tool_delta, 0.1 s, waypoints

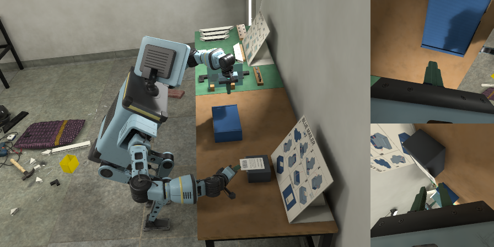R 93 1225 1131, 57 35 74, -53 85 1, 30. L 118 1162 1705, 0 100 -1, -100 0 -1, 0. Base. Camera 1326, -8 63 78, 99 12 0

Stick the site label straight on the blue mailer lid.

R498500528500499500500 B500500500
